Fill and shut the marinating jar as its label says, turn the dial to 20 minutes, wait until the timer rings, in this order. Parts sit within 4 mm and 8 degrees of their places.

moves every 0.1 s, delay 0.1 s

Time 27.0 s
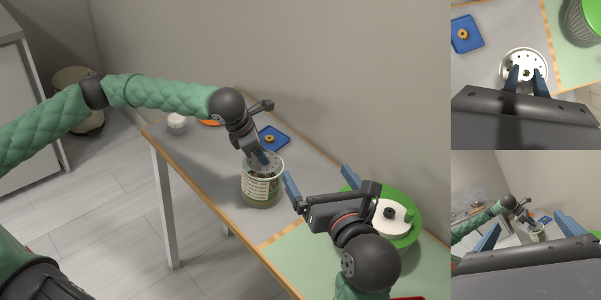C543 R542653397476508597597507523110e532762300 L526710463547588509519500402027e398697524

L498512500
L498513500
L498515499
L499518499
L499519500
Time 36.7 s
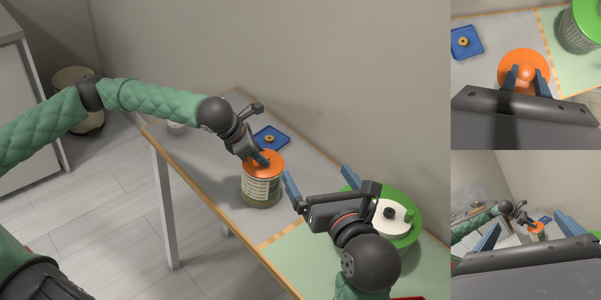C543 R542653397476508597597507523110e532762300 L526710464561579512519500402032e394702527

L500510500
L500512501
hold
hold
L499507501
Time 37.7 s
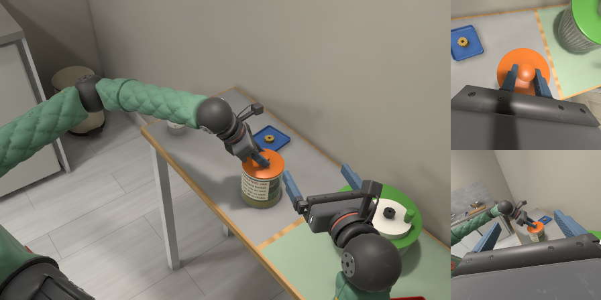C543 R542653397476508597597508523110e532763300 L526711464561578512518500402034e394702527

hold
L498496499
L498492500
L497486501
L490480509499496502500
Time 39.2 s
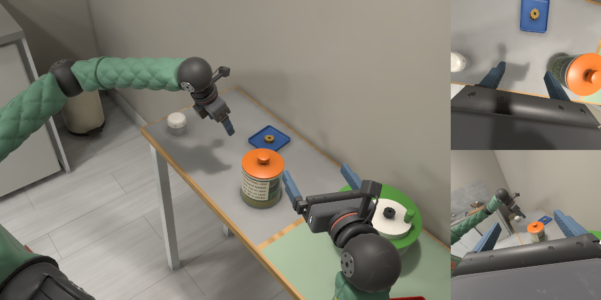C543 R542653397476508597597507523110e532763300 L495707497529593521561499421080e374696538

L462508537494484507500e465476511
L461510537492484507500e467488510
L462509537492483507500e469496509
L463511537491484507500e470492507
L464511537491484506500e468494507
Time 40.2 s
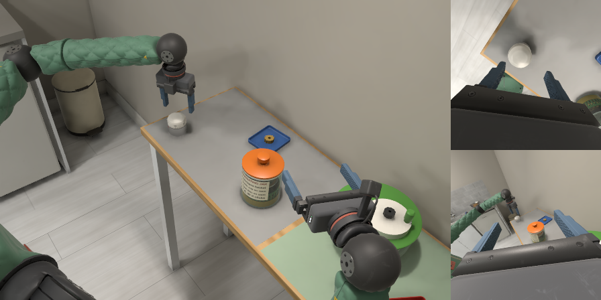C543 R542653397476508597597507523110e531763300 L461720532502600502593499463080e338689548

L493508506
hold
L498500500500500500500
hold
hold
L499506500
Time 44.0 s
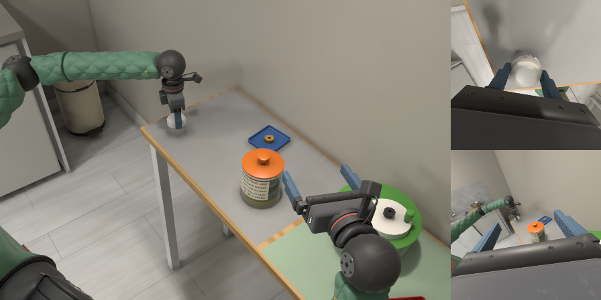C543 R542653397476508597597507523110e531763300 L458736534500600500519500402060e334699549

L499514501500550500500e503508500
L499514501500550500500e504508499
L499514501500550500500
L499514501500540500500
L499514501500528500500
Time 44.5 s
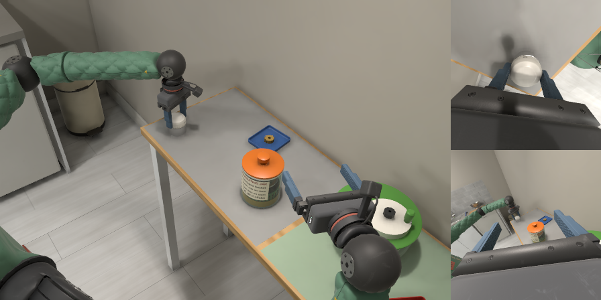C543 R542653397476508597597507523110e531763300 L458736534500600500437500423060e334699549

L499514501500515500500
hold
hold
hold
L498508501
L498503501500500500516
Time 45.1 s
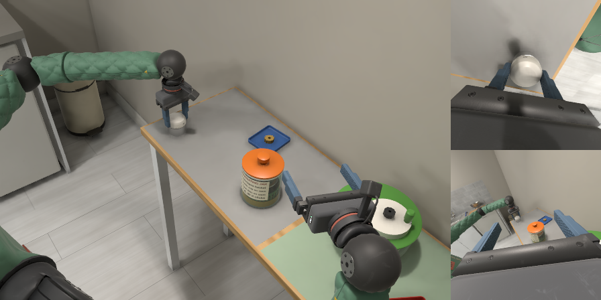C543 R542653397476508597597507523110e531763300 L458736534500600499424500435060e334699549

L498500500
L498498500
L498492500
L497484499
L495474497499498498500
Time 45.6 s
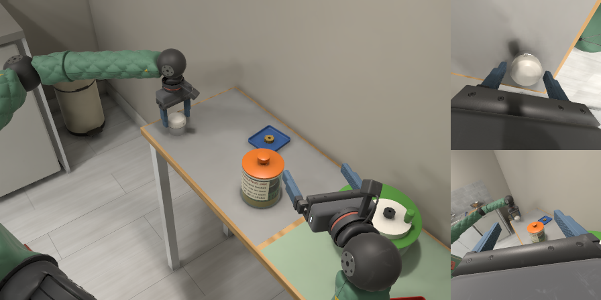C543 R542653397476508597597508523110e531763300 L458734535500600499424499435076e334699549

L492469495497494497500
L487475494494490494500
L483488492492487492500
L481498492491485490500
L481500491492485490500
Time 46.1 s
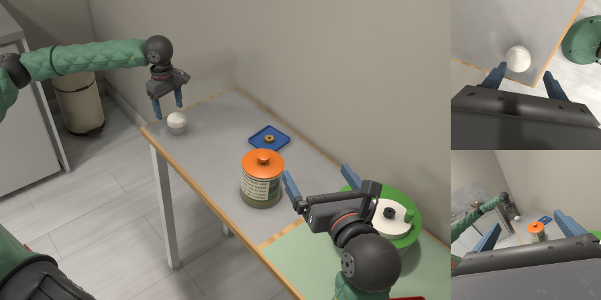C543 R542653397476508597597507524110e531763300 L453724532509599492434500425076e327697549

L481501491492485489500
L482500491493485489500
L482500492493485489500
L482500493494486489500e464512497
Re500500500 L482501494495485488500
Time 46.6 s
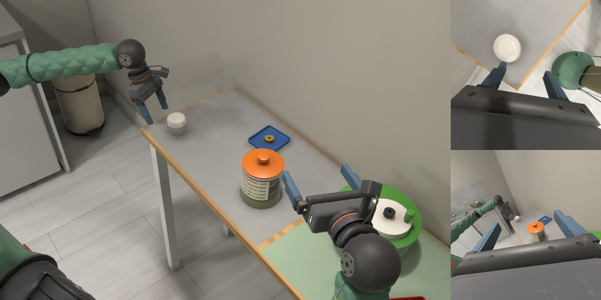C543 R542653397476508597597507523110e531763300 L443725527534593485459500409076e303706549

L482500494495485488500e461515494
L482497493496485487500e463515492
L481503494497485488500e464518491
L483503495498486488500e465512490
L484512495498487489500e465514490
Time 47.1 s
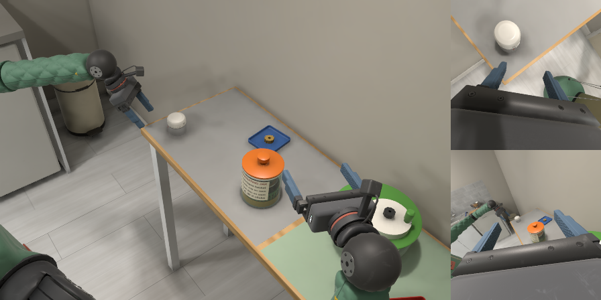C543 R542653397476508597597507523110e531763300 L435725524554583491482500402076e286710545

L488519496498491491500
L492524498499494494500
L496520499
L497513500
L499505499
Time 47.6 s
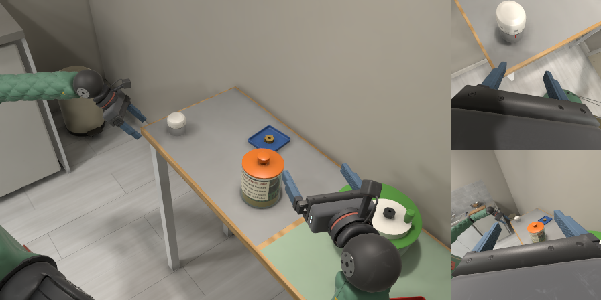C543 R542653397476508597597508523110e531763300 L431735523564577496494500400076e274717541

L499501499
hold
hold
hold
hold
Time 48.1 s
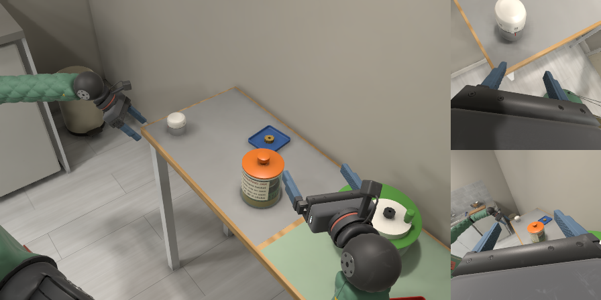C543 R542653397476508597597508523110e531763300 L431736523564577496494500400076e273717541

hold
hold
hold
hold
hold
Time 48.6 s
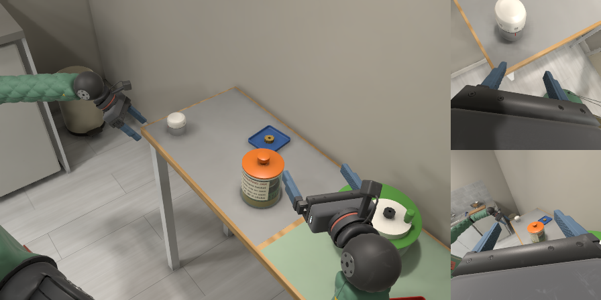C543 R542653397476508597597508523110e531763300 L431736523564577496494500400076e273717541

hold
hold
hold
hold
hold
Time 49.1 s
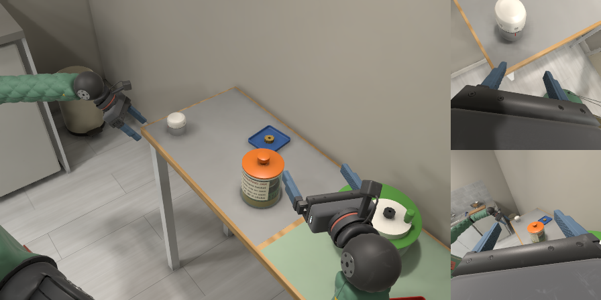C543 R542653397476508597597508523110e531763300 L431736523564577496494500400076e273717541

hold
hold
hold
hold
hold
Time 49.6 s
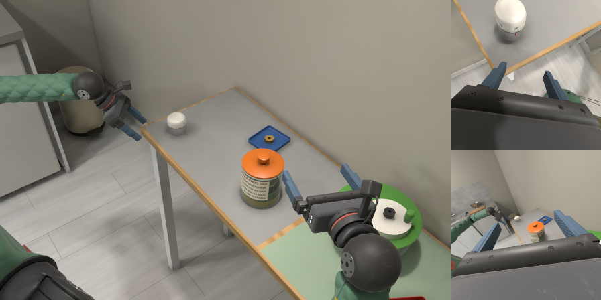C543 R542653397476508597597508523110e531763300 L431736523564577496494500400076e273717541

hold
hold
hold
hold
hold
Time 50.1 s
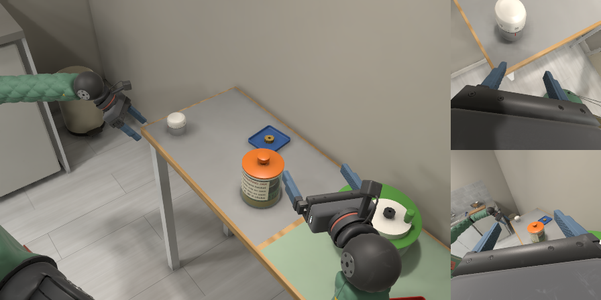C543 R542653397476508597597508523110e531763300 L431736523564577496494500400076e273717541

hold
hold
hold
hold
hold
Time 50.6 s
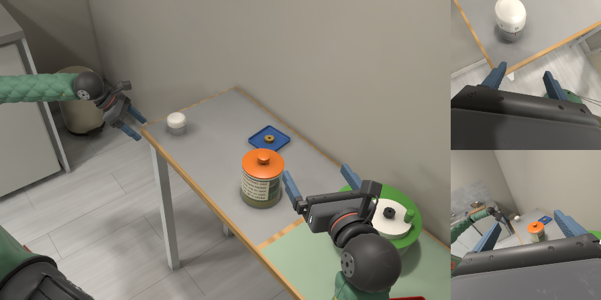C543 R542653397476508597597508523110e531763300 L431736523564577496494500400076e273717541

hold
hold
hold
hold
hold
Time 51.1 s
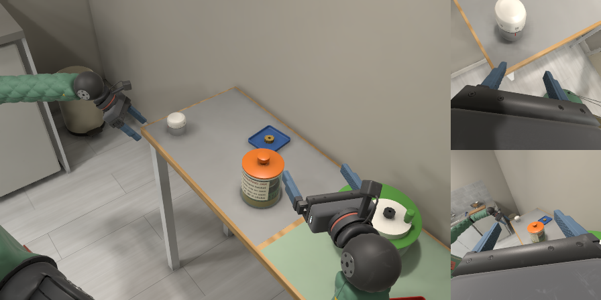C543 R542653397476508597597508523110e531763300 L431736523564577496494500400076e273717541

hold
hold
hold
hold
hold
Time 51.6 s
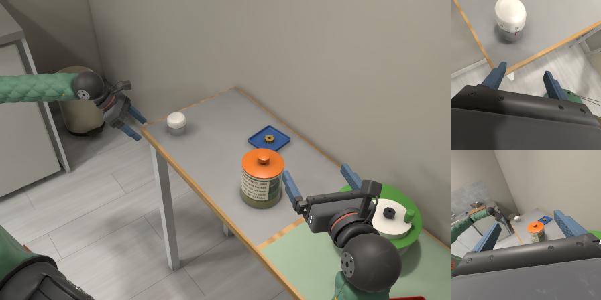C543 R542653397476508597597508523110e531763300 L431736523564577496494500400076e273717541

hold
hold
hold
hold
hold
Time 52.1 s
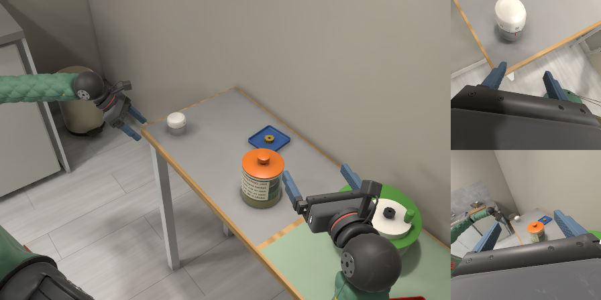C543 R542653397476508597597508523110e531763300 L431736523564577496494500400076e273717541

hold
hold
hold
hold
hold
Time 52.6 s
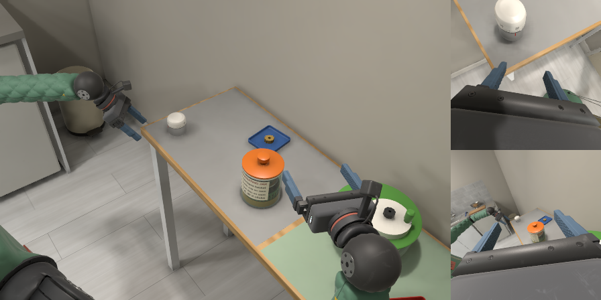C543 R542653397476508597597508523110e531763300 L431736523564577496494500400076e273717541

hold
hold
hold
hold
hold
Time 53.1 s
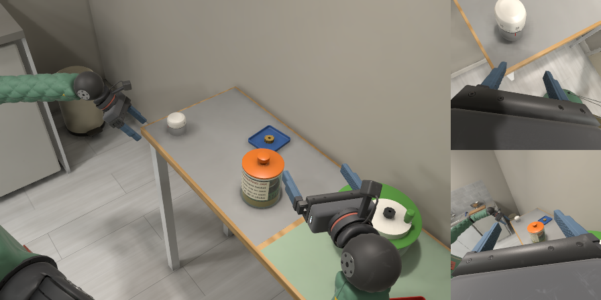C543 R542653397476508597597508523110e531763300 L431736523564577496494500400076e273717541

hold
hold
hold
hold
hold
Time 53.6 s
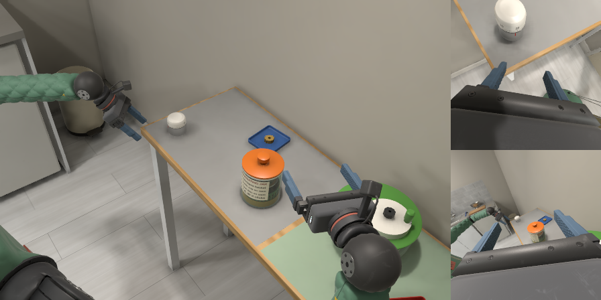C543 R542653397476508597597508523110e531763300 L431736523564577496494500400076e273717541

hold
hold
hold
hold
hold
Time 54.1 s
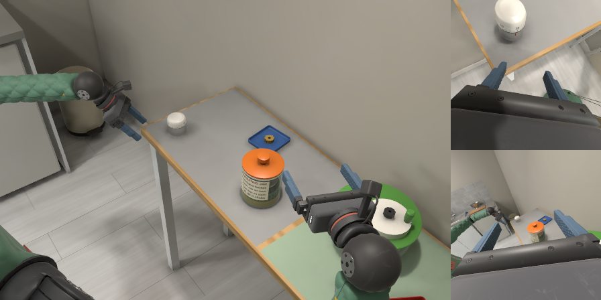C543 R542653397476508597597508523110e531763300 L431736523564577496494500400076e273717541

hold
hold
hold
hold
hold
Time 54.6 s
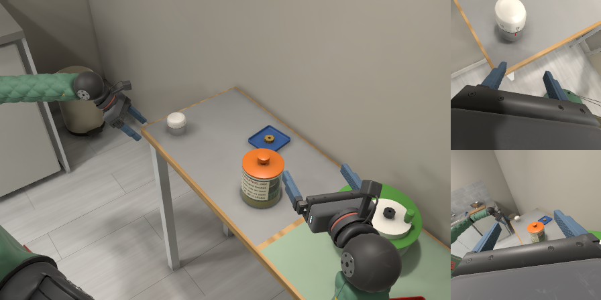C543 R542653397476508597597508523110e531763300 L431736523564577496494500400076e273717541

hold
hold
hold
hold
hold
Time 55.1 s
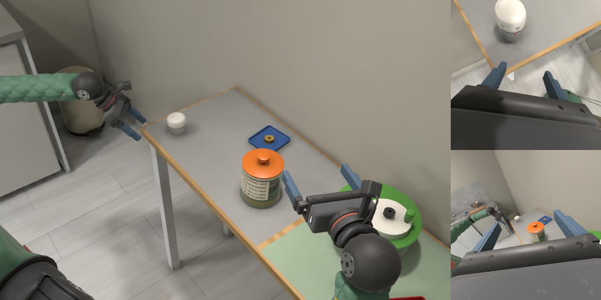C543 R542653397476508597597508523110e531763300 L431736523564577496494500400076e273717541

hold
hold
hold
hold
hold
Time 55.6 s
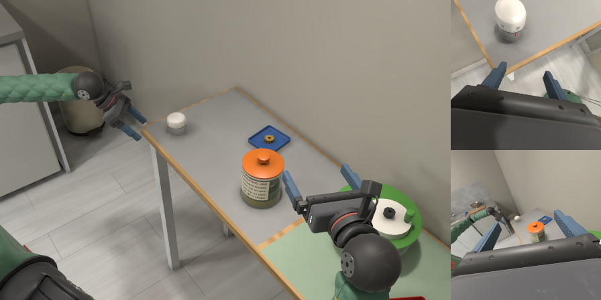C543 R542653397476508597597508523110e531763300 L431736523564577496494500400076e273717541

hold
hold
hold
hold
hold
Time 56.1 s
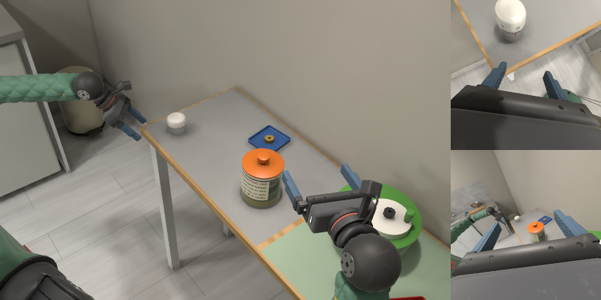C543 R542653397476508597597508523110e531763300 L431736523564577496494500400076e273717541

hold
hold
hold
hold
hold
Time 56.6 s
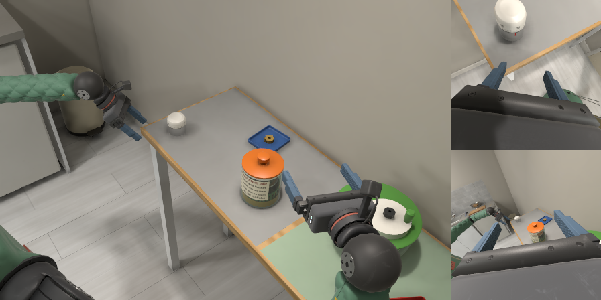C543 R542653397476508597597508523110e531763300 L431736523564577496494500400076e273717541

hold
hold
hold
hold
hold
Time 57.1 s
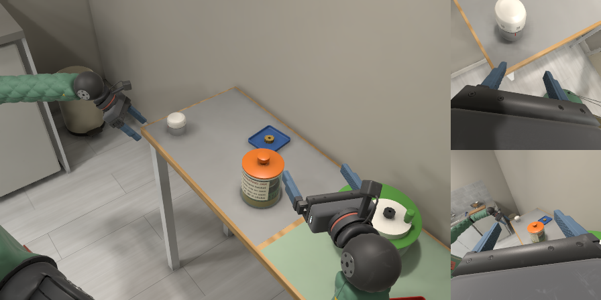C543 R542653397476508597597508523110e531763300 L431736523564577496494500400076e273717541

hold
hold
hold
hold
hold
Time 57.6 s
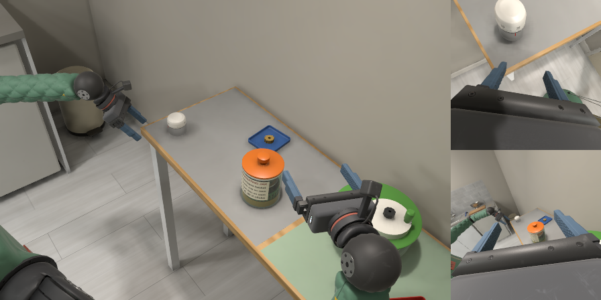C543 R542653397476508597597508523110e531763300 L431736523564577496494500400076e273717541

hold
hold
hold
hold
hold
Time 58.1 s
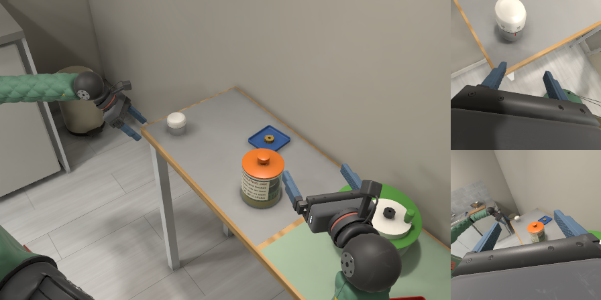C543 R542653397476508597597508523110e531763300 L431736523564577496494500400076e273717541

hold
hold
hold
hold
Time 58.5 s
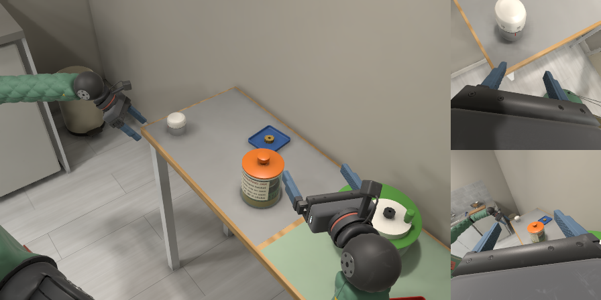C543 R542653397476508597597508523110e531763300 L431736523564577496494500400076e273717541

hold
hold
hold
hold
hold
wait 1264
done
